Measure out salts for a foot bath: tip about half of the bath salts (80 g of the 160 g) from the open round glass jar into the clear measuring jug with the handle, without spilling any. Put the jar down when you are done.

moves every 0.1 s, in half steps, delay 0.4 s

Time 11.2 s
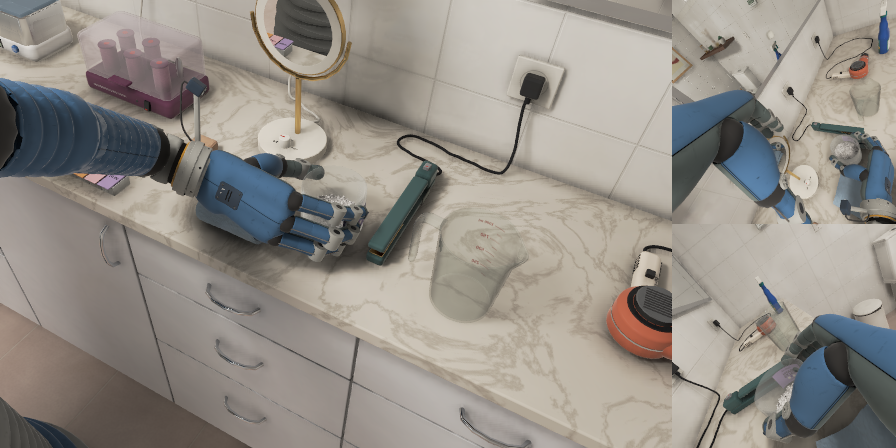C545 R509666435576542549554500416103t526510698i537638700m507638699r478636694e421575351 L468579459500600500405500470154t526517696i537333698m507332700r478331694e360435431

R535366471464480513500
R544378464460478512500
R553394453460478510500
R561408444460478510500
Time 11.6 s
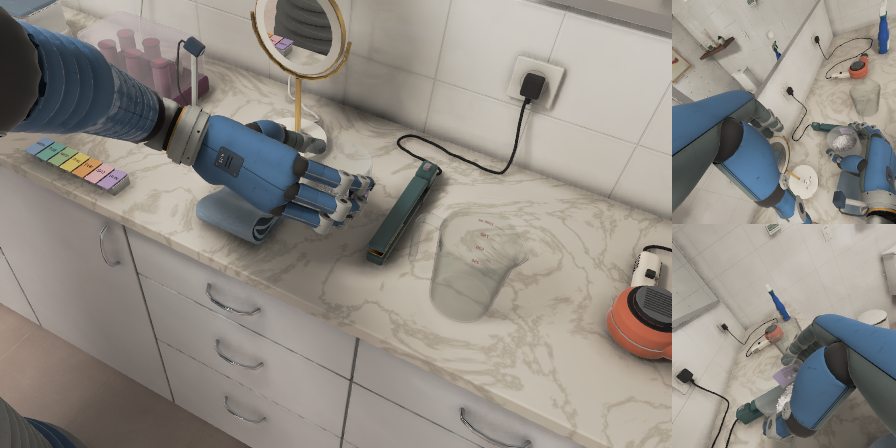C545 R510648433573548549558496418103t526510698i537638700m507638699r478636694e433559346 L468579459500600500405500470154t526517696i537333698m507332700r478331694e360435431

R570424436460478508500
R575438430461478506500
R578456427459478506500e520450446
R578468427459478504500
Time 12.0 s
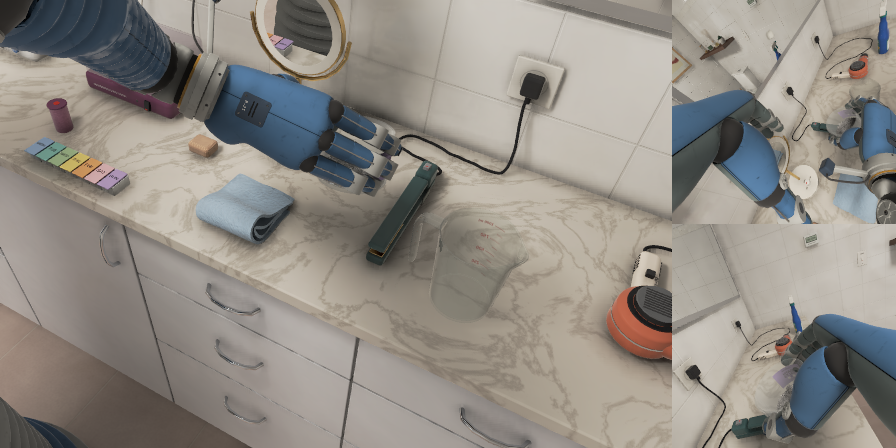C545 R517630427562565544569482430103t526510698i537638700m507638699r478636694e443534336 L468579459500600500405500470154t526517696i537333698m507332700r478331694e360435431

R580480425457478502500
R578488425460478500500
R578494425460480498500
R576498426460480498500
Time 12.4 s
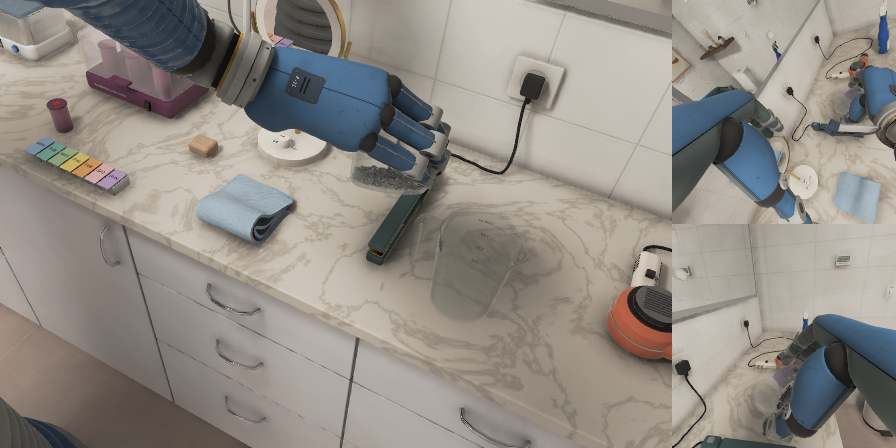C545 R530621415553577535579470446103t527510698i537638700m507638699r478636694e448518325 L468579459500600500405500470154t526517696i537333698m507332700r478331694e360435431

R575504428458480496500
R573508428458480494500
R569512431461480492500
R562512436465482491500
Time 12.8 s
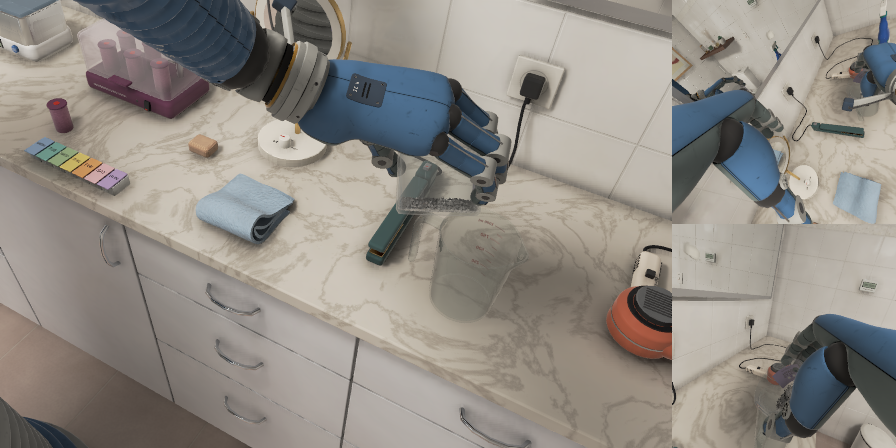C545 R544621402548585521585460467103t527510698i537638700m507638699r478636694e450511317 L469579459500600500405500470154t526517696i537333698m507332700r478331694e360435431

R550508449471486492500
R536506463479490493500
R517500478487494494500
hold
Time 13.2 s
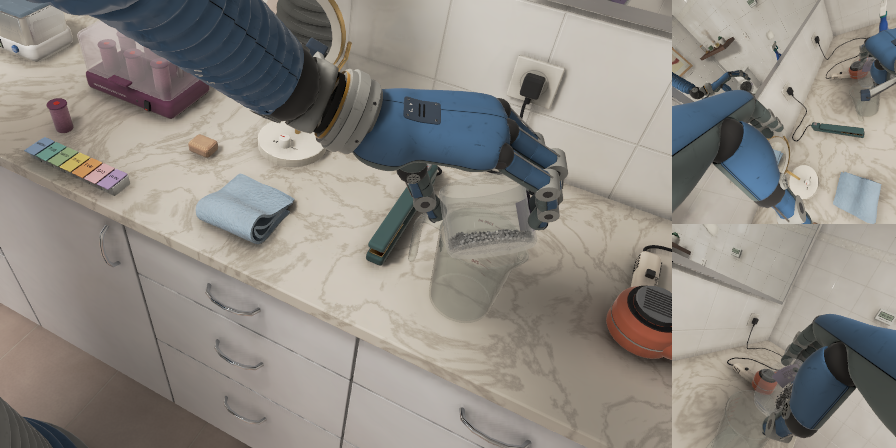C545 R559625387549587505587452492103t527510698i537638700m507638700r478636694e451511314 L469579459500600500405500470154t526517696i537333698m507332700r478331694e360435431

R496494497t499530498r501496500
hold
hold
hold
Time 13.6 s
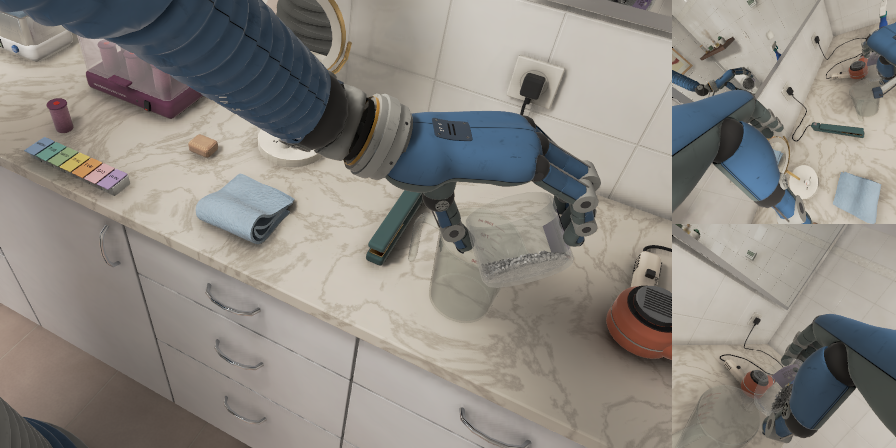C545 R565626382551586499586449501103t527510698i537638700m507638700r478636694e451512314 L469579459500600500405500470154t526517696i537333698m507332700r478331694e360435431

hold
hold
hold
R494494499
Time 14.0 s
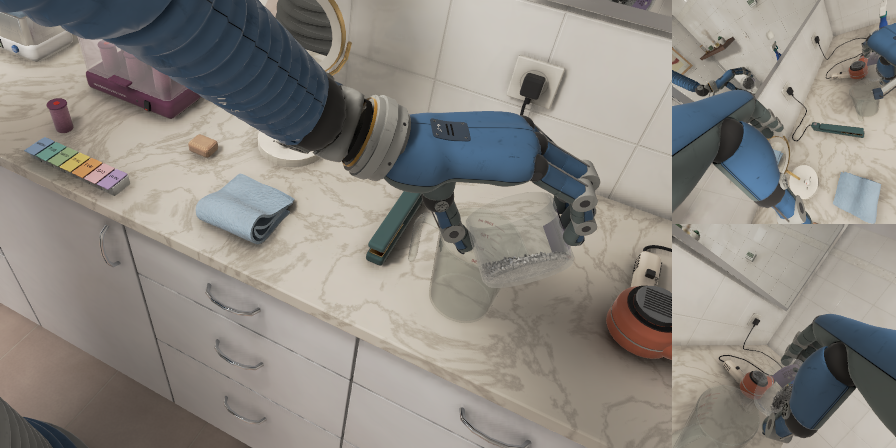C545 R565626382551586499586449501103t527509698i537638700m507638700r478636694e451512314 L468579459500600500405500470154t526517696i537333698m507332700r478331694e360435431

hold
hold
Rt498531498
hold
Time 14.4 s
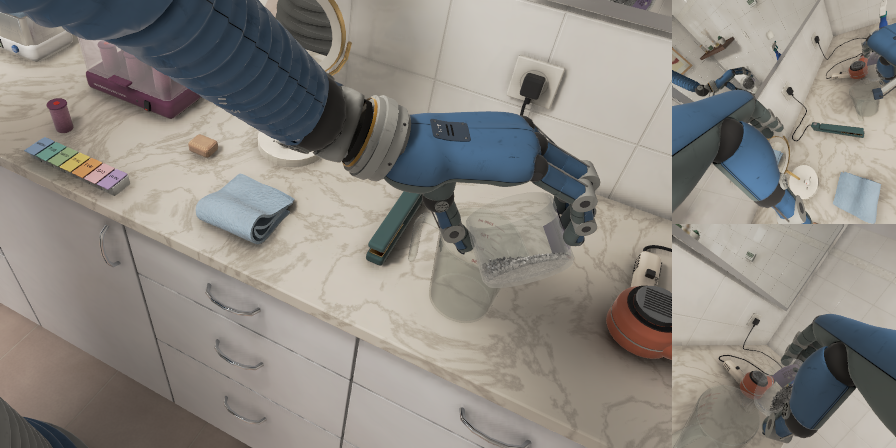C545 R565626382551586499586449501103t527509698i537638700m507638700r478636694e451513314 L469579459500600500405500470154t526517696i537333698m507332700r478331694e360435431

hold
hold
hold
hold
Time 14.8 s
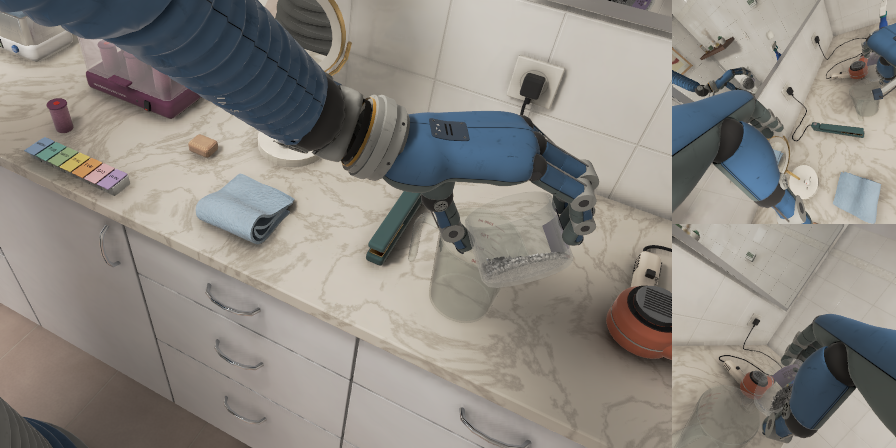C545 R564626382551586499586449501103t527509698i537638700m507638700r478636694e451512314 L468579459500600500405500470154t526517696i537333698m507332700r478331694e360435431

R496496501492500497500
R495496507482500495500
R494498515473500494500
R493498523465500493500
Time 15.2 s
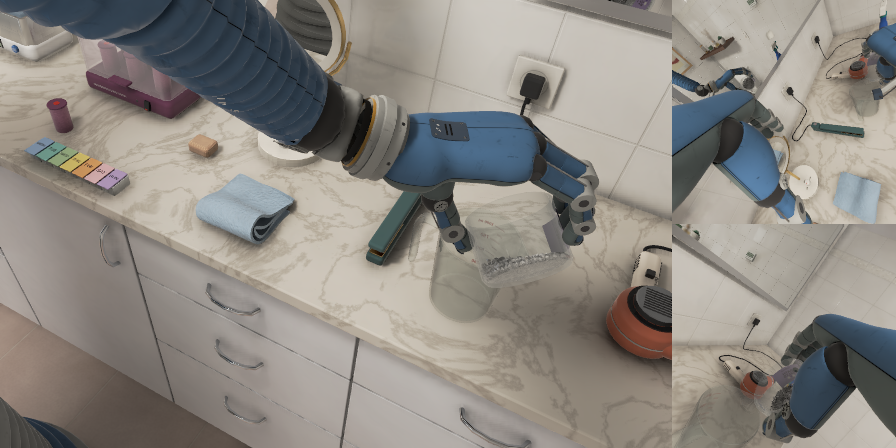C545 R564626382551586499586449501103t527509698i537638700m507638700r478636694e451512314 L469579459500600500405500470154t526517696i537333698m507332700r478331694e360435431

R492498527459500490500
R492498527459500490500
R491496523465500491500
R491494517473500492500
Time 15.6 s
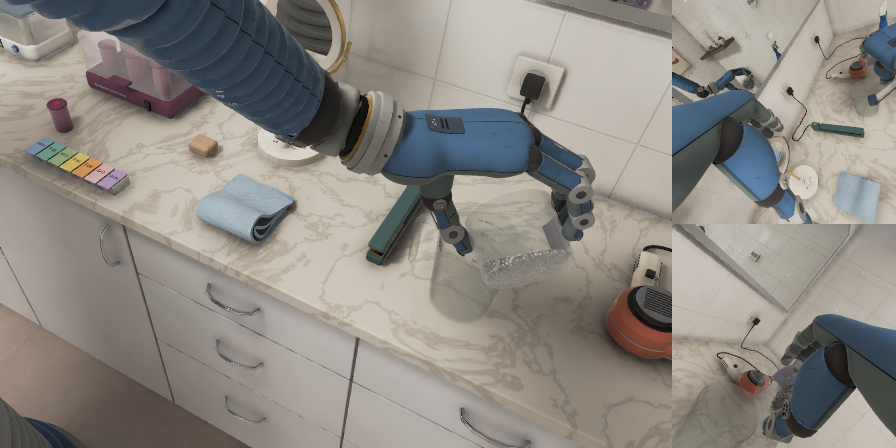C545 R564627383553584490585447507103t527509698i537638700m507638700r478636694e450514318 L469579458500600500405500470154t526517696i537333698m507332700r478331694e360435431

R492492511479498493500
R493492507483500493500
R493494507483500493500
R495492507483500493500t497530498m501490499
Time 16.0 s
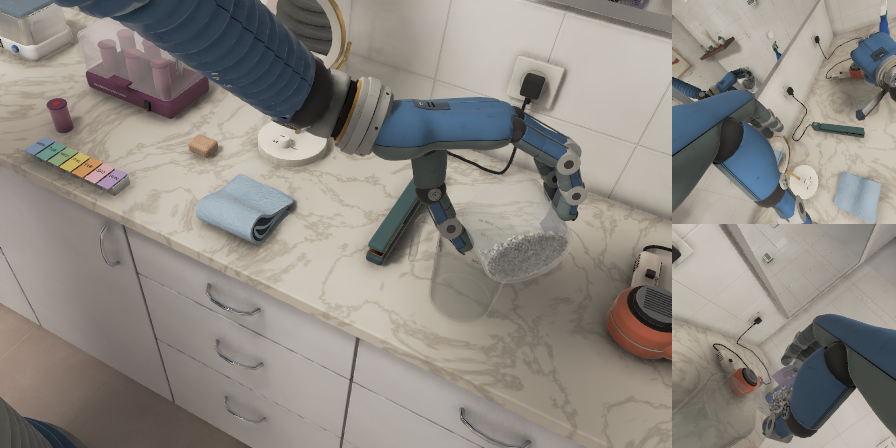C545 R564627387557577472582446518103t527509698i537638700m507638700r478636694e445519331 L468579459500600500405500470154t526517696i537333698m507332700r478331694e360435431

R492496511482498495500
R493496509484498496500
R493496507484500496500
R495494507482500495500
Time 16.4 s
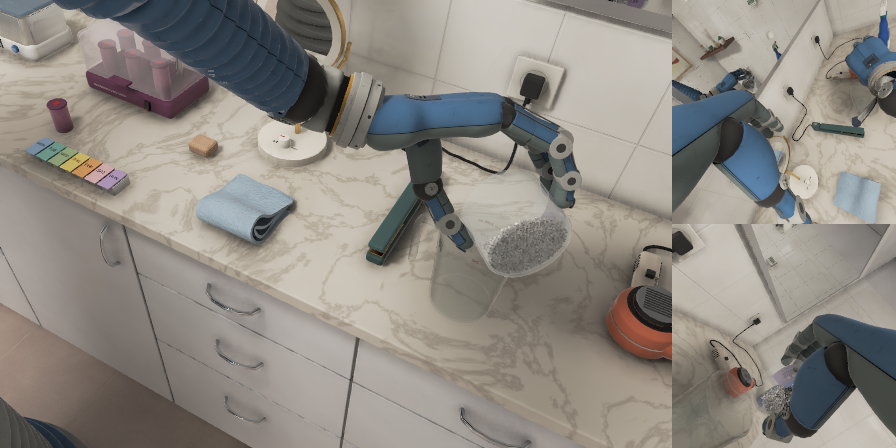C545 R563626389559572463580446524103t527509698i537638700m507638700r478636694e443523337 L468579459500600500405500470154t526517696i537333698m507332700r478331694e360435431

R495496507482500495500
R493496507482498495500
R493496509485498494500
R493496507485500494500
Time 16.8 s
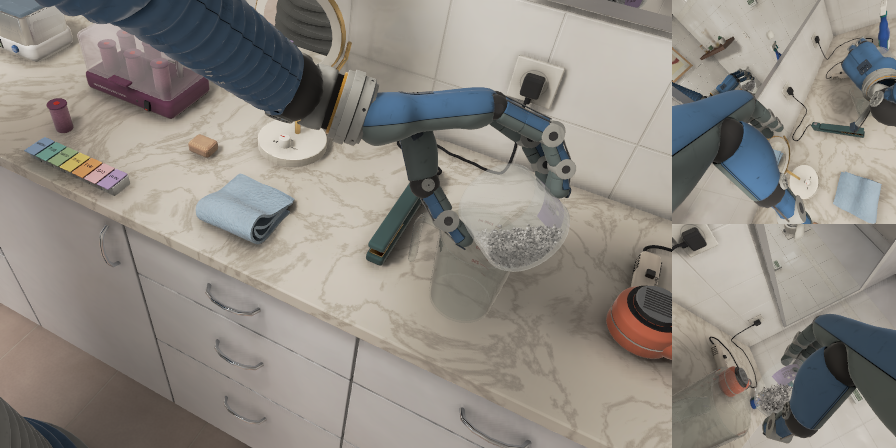C545 R563626390561566457579447530103t527509698i537638700m508638700r479636694e441526341 L468579459500600500405500470154t526517696i537333698m507332700r478331694e360435431

R493496507484500496500t501531498i499484500m500490499r500496500
R493496507484500496500
hold
hold
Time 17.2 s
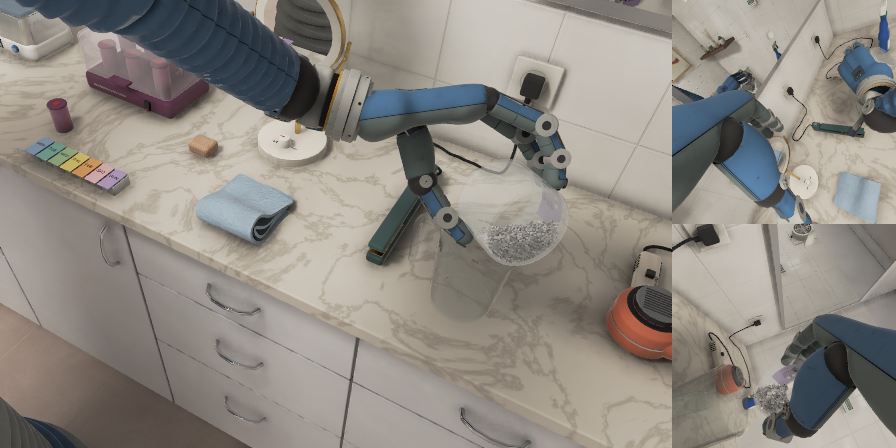C545 R563626392563560451578448535103t527509698i537638700m508638700r479636694e438531345 L468579459500600500405500470154t526517696i537333698m507332700r478331694e360435431

hold
hold
hold
hold
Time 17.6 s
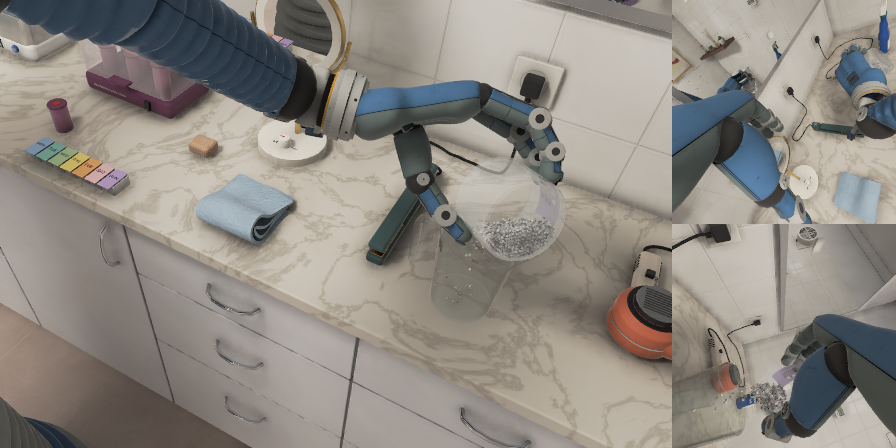C545 R562626393563555446577449539103t529509698i537638700m507638700r478635694e436536348 L468579459500600500405500470154t526517696i537333698m507332700r478331694e360435431

hold
hold
hold
hold
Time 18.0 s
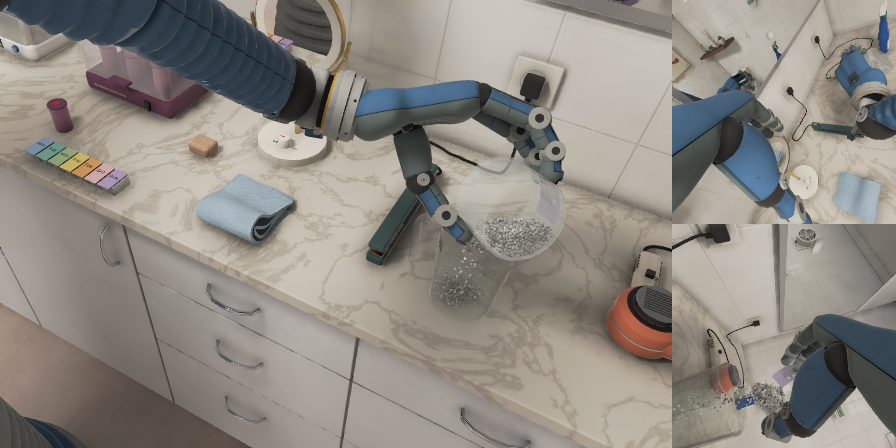C545 R562626393564555446577449539103t529509698i537638700m507638700r478635694e436536348 L468579459500600500405500470154t526517696i537333698m507332700r478331694e360435431

hold
hold
hold
hold
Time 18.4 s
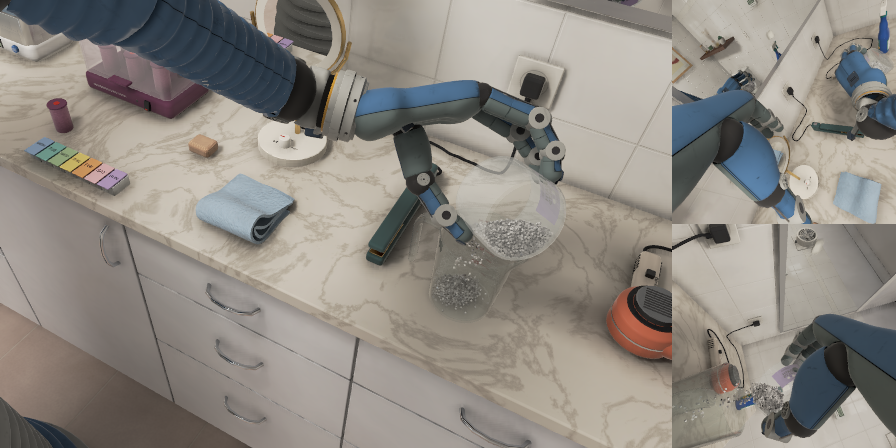C545 R562626393564555446577449539103t529509698i537638700m507638700r478635694e436536348 L468579459500600500405500470154t526517696i537333698m507332700r478331694e360435431

hold
hold
hold
hold
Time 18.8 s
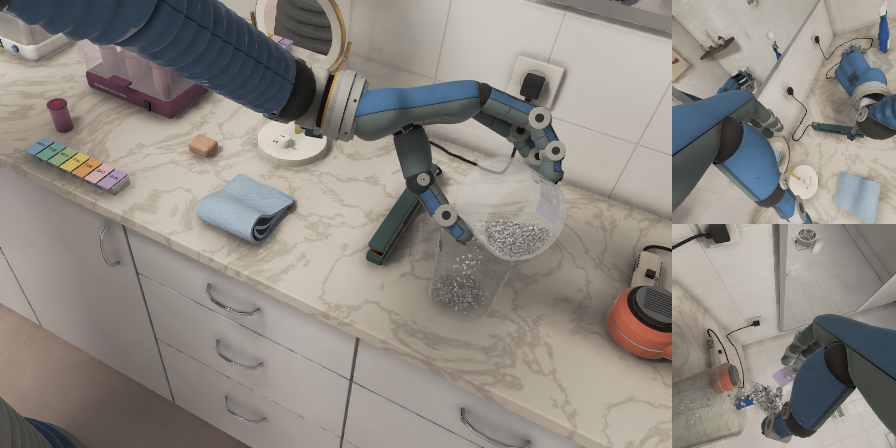C545 R562626393564555446577449539103t529510698i537638700m507638700r478635694e436536348 L468579459500600500405500470154t526517696i537333698m507332700r478331694e360435431

hold
hold
hold
hold
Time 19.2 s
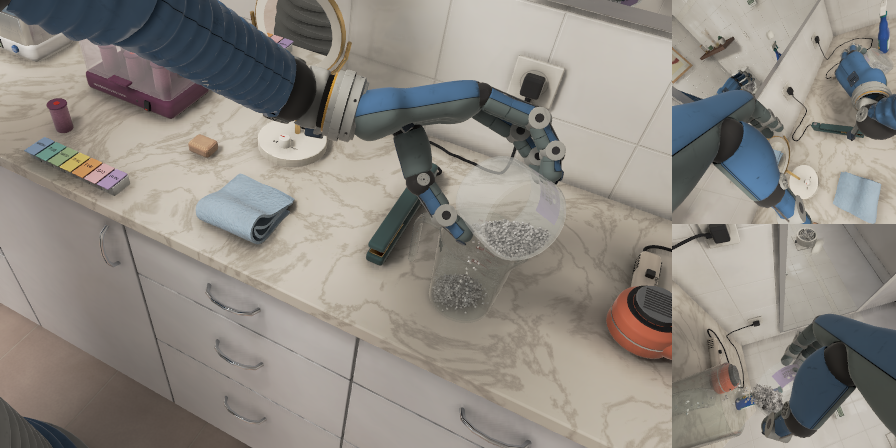C545 R562626393564555446577449539103t529510698i537638700m507638700r478635694e436536348 L468579459500600500405500470154t526517696i537333698m507332700r478331694e360435431

hold
hold
hold
hold
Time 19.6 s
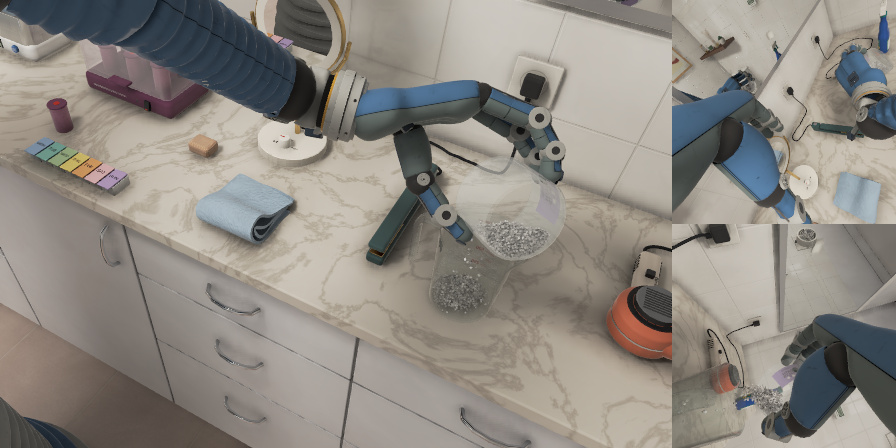C545 R562626393564555446577449539103t529510698i537638700m507638700r478635694e436536348 L468579459500600500405500470154t526517696i537333698m507332700r478331694e360435431

R498494488510500503500
R501492480521500505500
R504488472533500509500
R505490468537500510500
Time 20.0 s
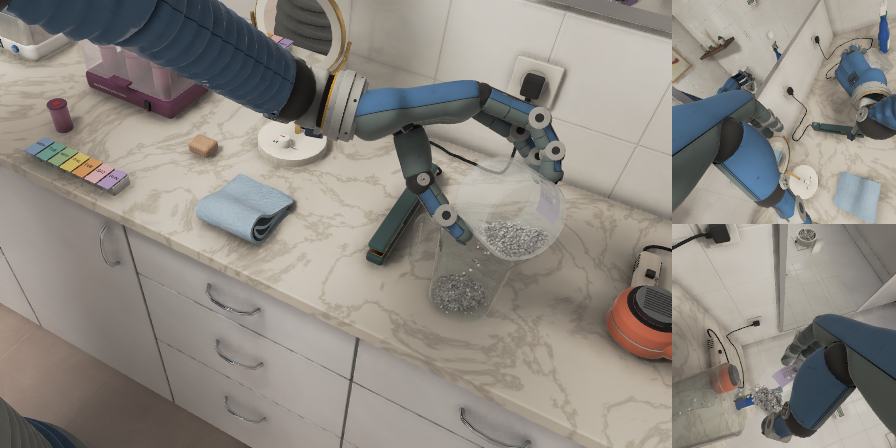C545 R562626393564555446577449539103t529510698i537638700m507638700r478635694e436536348 L468579459500600500405500470154t526517696i537333698m507332700r478331694e360435431

R502492470537500510500
R502494472533500509500e528480450
R501496480527502508500e523496457
R500496484519502507500
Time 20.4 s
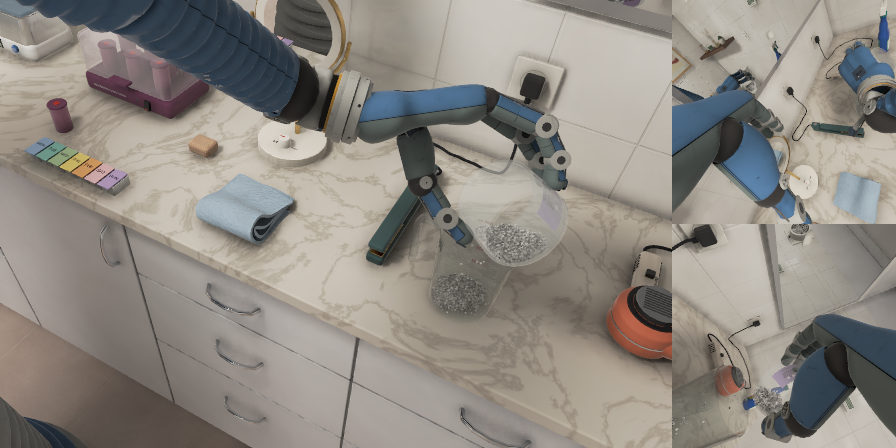C545 R563626391562565456578446531103t529510698i537638700m507638700r478635694e440527342 L468579459500600500405500470154t526517696i537333698m507332700r478331694e360435431

R499496490
hold
hold
hold
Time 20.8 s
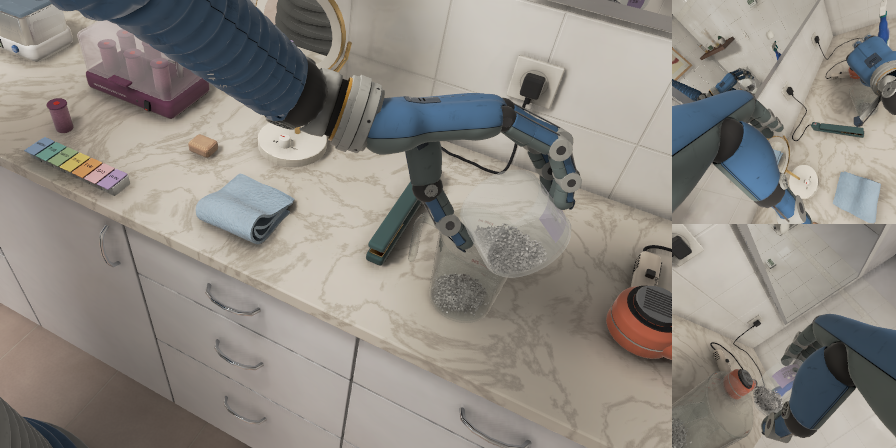C545 R563627388559574468581445522103t528510698i537638700m507638700r478635694e444522335 L468579459500600500405500470154t526517696i537333698m507332700r478331694e360435431

hold
hold
R497494495
hold
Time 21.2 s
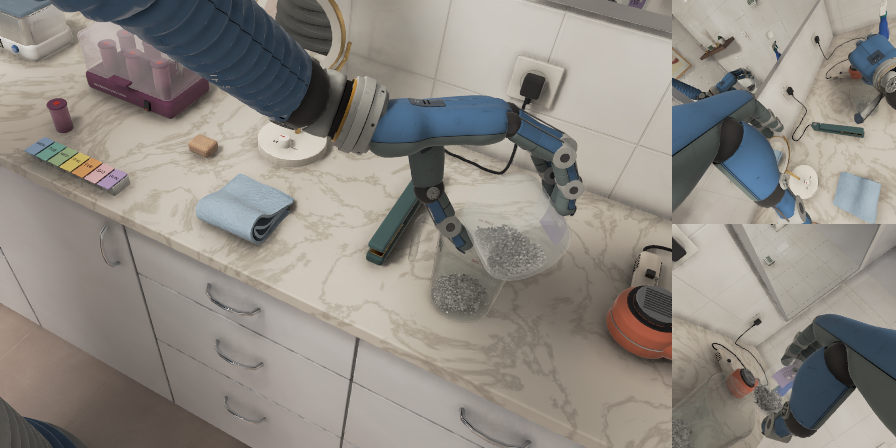C545 R564627388558576470581446520103t528510698i537638700m507638700r478635694e445521333 L468579459500600500405500470154t526517696i537333698m507332700r478331694e360434431

hold
R497494495500500500500
hold
hold
